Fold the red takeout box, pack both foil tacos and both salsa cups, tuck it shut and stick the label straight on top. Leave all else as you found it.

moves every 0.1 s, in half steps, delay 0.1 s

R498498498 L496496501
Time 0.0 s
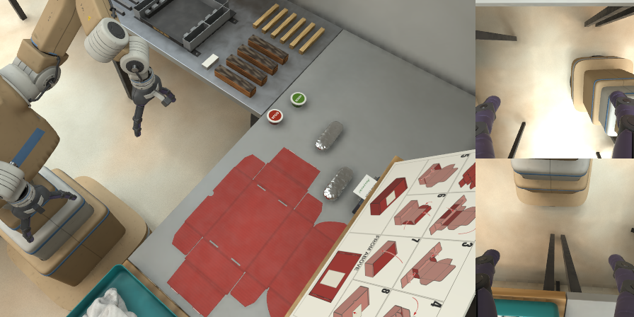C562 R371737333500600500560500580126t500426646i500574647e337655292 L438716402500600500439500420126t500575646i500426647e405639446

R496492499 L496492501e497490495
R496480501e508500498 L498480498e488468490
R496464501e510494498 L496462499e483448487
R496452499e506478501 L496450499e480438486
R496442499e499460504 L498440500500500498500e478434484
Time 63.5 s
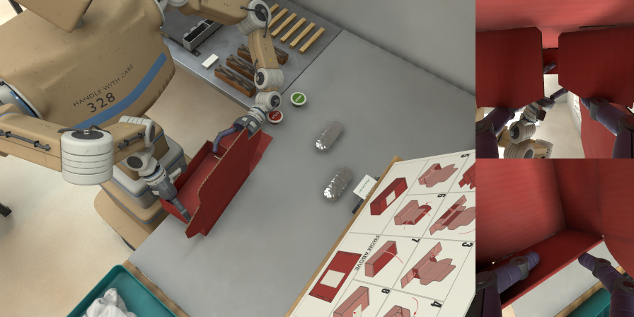C562 R458751340540584463552446434046t500474645i500536647e426651333 L488748387442511420581500441062t500539646i500461647e509704489

R493488497507496492500
R492486500496492491500
R495488503484488493500
R497492505482484500500
R498494502487480505500t500499500i500504500
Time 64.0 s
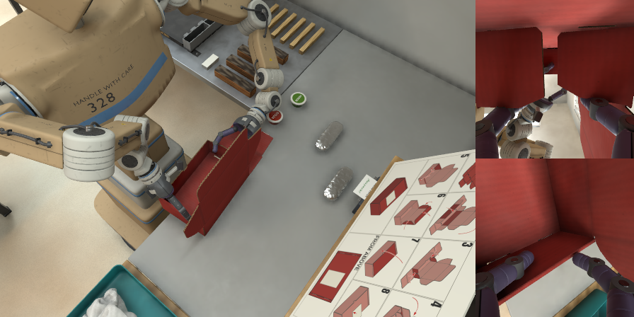C562 R458749341547579461553439440045t500466646i500528646e427651336 L488748387441511420581500441061t500539646i500461647e509704489

R498496502493484508500i500505500
R498498500495490507500
R498498498497494505500
hold
hold
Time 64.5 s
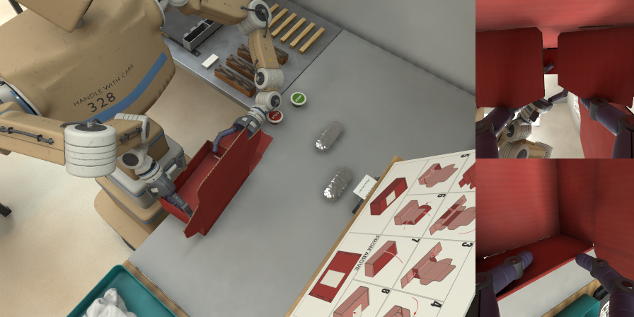C562 R459748341547580462560440448051t500465646i500533646e427650336 L488748387441511420581500441061t500539646i500461647e509704489

R495502497502502500500
R495506497502504502500t500501500
R495512497502504502500
R495514497t500500501
R495514497500502500500
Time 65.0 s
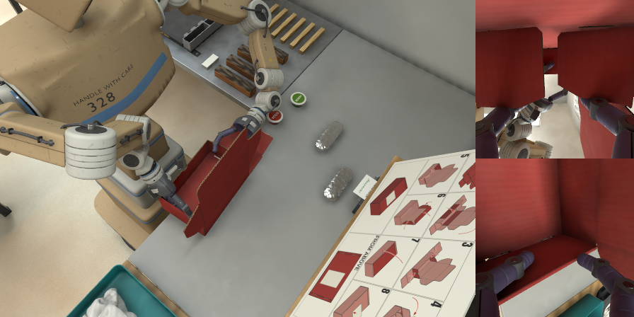C562 R458750341546580462559440445052t500467646i500536646e427652335 L488748387442511420581500441061t500539646i500461647e509704489

R497514497502502500500t500499501
R497514497t500498500i500495501
hold
Ri500492501
Ri500491501
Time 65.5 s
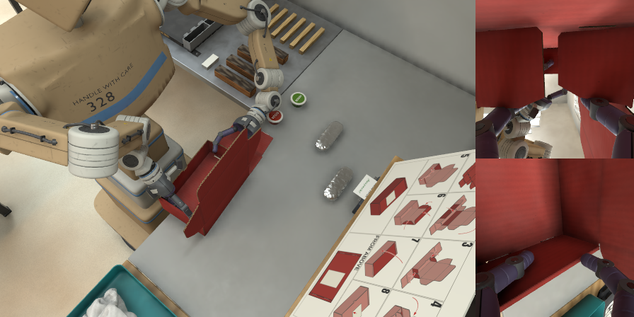C562 R458751341548579461557439446055t500467646i500539646e428653336 L488748387441511420581500441061t500539646i500461647e509704489

R497510497503502505500i500490501
R497510497507500511500t500498500i500489501
R497512497512500516500i500488501
R499514496512500518500i500487501e479504451
R499516496513500520500i500485501e479512451
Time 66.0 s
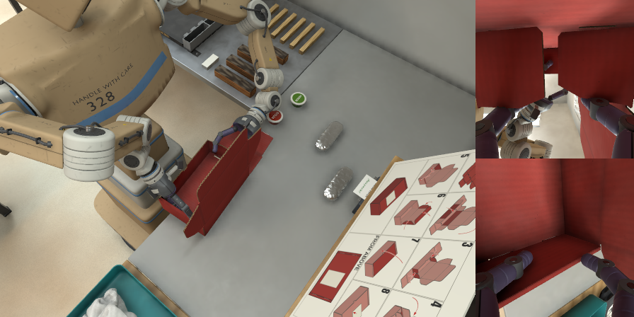C562 R458750341543583464561444444058t500465646i500540646e426652332 L487748387442511420581501441062t500540646i500461647e509704489

Ri500484501e484514463
Ri500481501
Ri500480501
Rt500501500i500478501
Ri500477500
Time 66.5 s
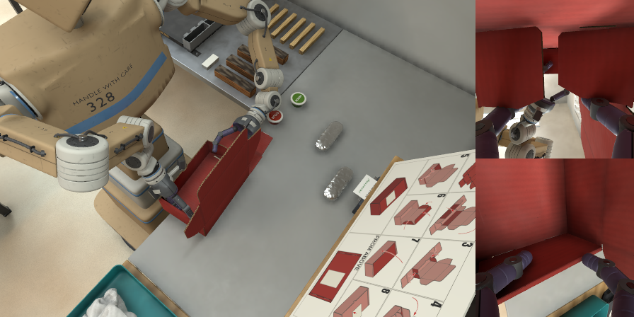C562 R458750341541584465562446443059t500465646i500540647e424652330 L487748387442511420581501441062t500540646i500461647e509705489

R498522498508502510500i500476499 L498516500505498503500t500501500
R500522498511504512500i500475499 L500516502505492503500t500502500i500498500
R500522498513504511500t500501500i500474498 L503516503505490503500t500503500i500497500
R500524498513504511500i500473498 Li500496500e497500505
Ri500472497 Lt500504500
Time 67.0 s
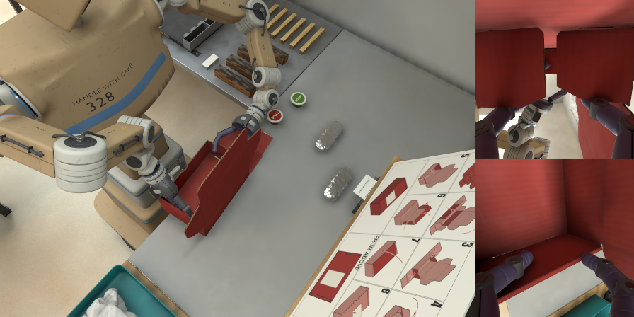C562 R458750341539585466562448441057t500466646i500540647e424652329 L488748387445511417583501445062t500540646i500461647e509705491

Ri500471497 L502516502505498503500t500505500i500495499
Ri500470497 Li500495499
Lt500506500i500495499
Ri500469496 Lt500507500i500494500
Ri500468496
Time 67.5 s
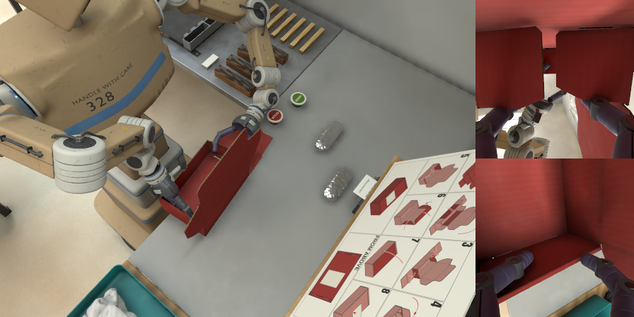C562 R459750341539585466561448441056t500466646i500539647e424652328 L488748387445511417583500445064t500540646i500459646e509704491

Ri500467495 Lt500508500
Ri500466495 Lt500508500i500495500
R496526501508500510500 Lt500509500
R495520497500498498500i500465494
R495514495489496486500i500464494
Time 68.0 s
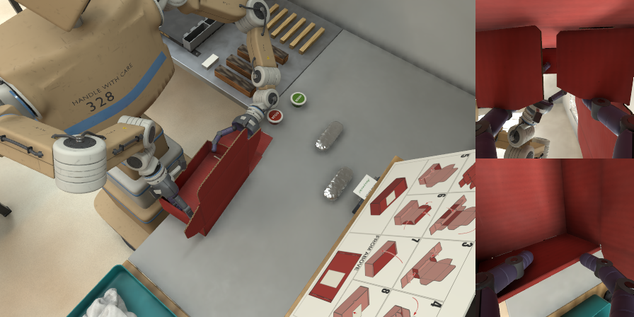C562 R459749341542583464560445442053t500466646i500536647e425652330 L488748387445511417583501445067t500541646i500457647e509704491

R493512497486494485500i500466493 Lt500509500
R491510498488492490500
R491510498493494497500
R491510498i500474492 Lt500510500
Ri500476491 L500516500t500509499
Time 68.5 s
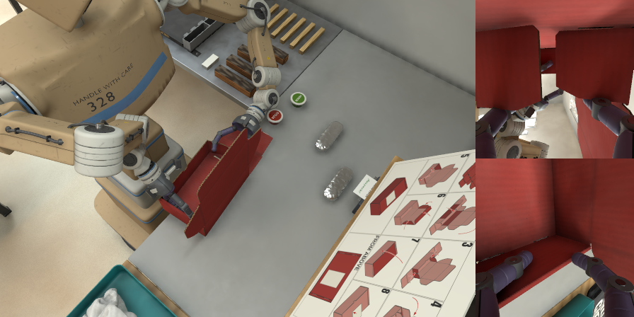C562 R459749340552574458556433452046t500465646i500528648e429656338 L488748387445511417583500445069t500542646i500456647e509704491

Ri500477491 Lt500509499i500498500
R498498498500500500500i500478491 L498498500500500500500t500509499
Rt500502500i500479492
Ri500485494 L498500498
Ri500489496 Lt500501501
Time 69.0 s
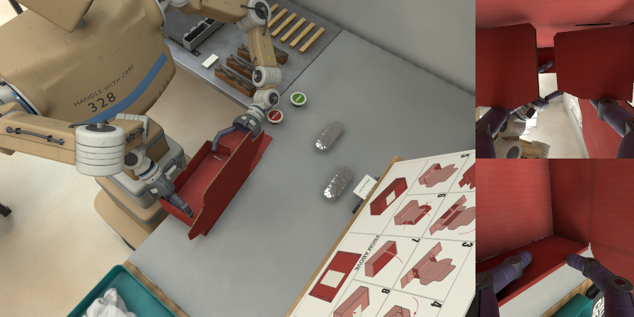C562 R460749340553574458556433452040t500464646i500521644e429655339 L488748387445511417583499445079t500550645i500455647e509704491

Ri500492497 Lt500499501i500501500
R492508500t500504499i500494498 L496506501t500495501i500504500
R489516498501498504500i500496499 L496516501507500505500t500492500i500507500
R487524497502496508500i500498500 L495522503510498508500i500507500
R489526494505498511500i500498501 L497522503t500495500i500506500
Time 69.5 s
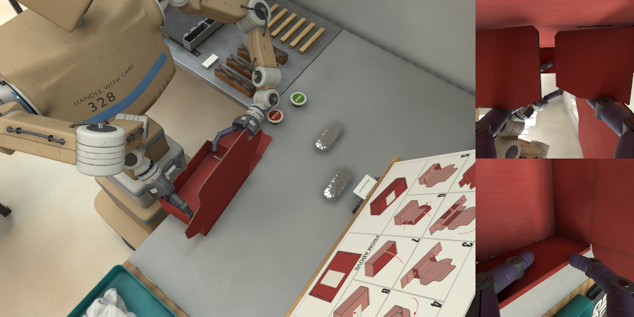C562 R459750341553574459557433453041t500469645i500527644e429656338 L488748387445511417584501445068t500544646i500460647e509704491

R490526494509500514500i500497502 Lt500495500
R492526492510500518500t500497501i500496503 Li500502500
R494526491510500518500t500495501 Lt500496500i500501500
Rt500494501i500493504 Lt500497500i500499500
Rt500493501 Lt500498500
